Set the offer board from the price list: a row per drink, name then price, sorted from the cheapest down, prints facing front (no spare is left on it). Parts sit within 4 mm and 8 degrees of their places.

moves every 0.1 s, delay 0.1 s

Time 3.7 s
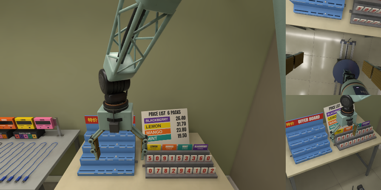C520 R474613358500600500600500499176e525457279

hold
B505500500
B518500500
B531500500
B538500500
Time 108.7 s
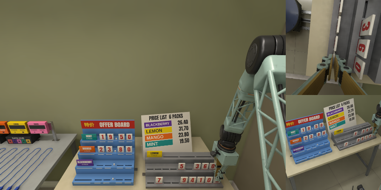C520 R620699401500600500501500600004e599509354

R500492500
R500481500
R500467499
R499458500
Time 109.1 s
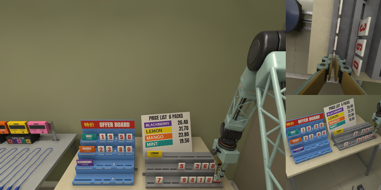C520 R620691401500600501501499600004e597503349

R492452501
R484451502
R471460502
R459473504
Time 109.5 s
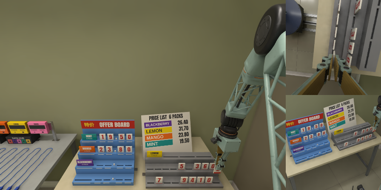C520 R613671402500600501501499600004e588490338

R450487505
R446495506
R444499506
R444501505
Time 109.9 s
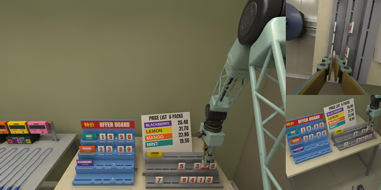C520 R590667404502600500501500600004e573486338

R444501505
R443501505
R444500505
R444500505
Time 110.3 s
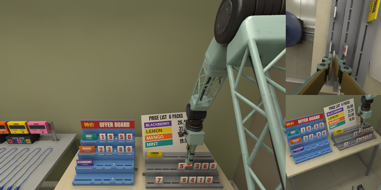C520 R565668406502600500501500600004e558486340

R444500506
R444501506
R444501505
R444501505
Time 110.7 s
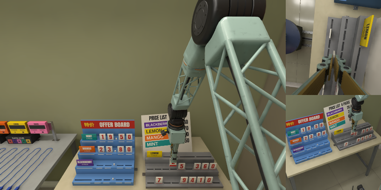C520 R541667409502600500501500600004e544487341

R443501505
R444501505
R444500505
R444500506
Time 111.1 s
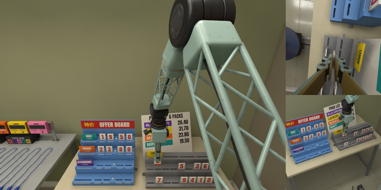C520 R516667411502600500501500600004e529489342

R444500506
R443501505
R443501505
R444501506
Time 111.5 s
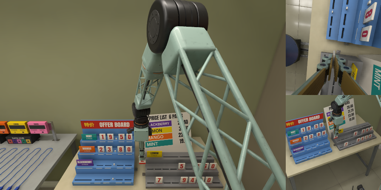C520 R492667414502600499501501600004e515492342

R444501506
R444502505
R444502505
R444502505
